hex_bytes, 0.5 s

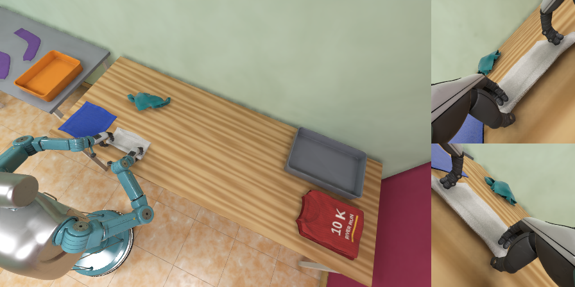R -385 1278 518, 4 99 15, 32 -16 93, 31, tips 15 23 124, 21 69 125, 4 69 125. L -575 1278 607, 8 99 13, -54 16 -83, 29, tips 15 -24 125, 21 -68 125, 4 -68 125. Base. Camera 1296, 7 90 44, 100 -8 0

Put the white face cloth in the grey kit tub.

7FD8538106D87F47F9D297FB8498017FF7AE8008007AE7FF8047A980E91C7FC803E348007A280280085E802800860802800800800
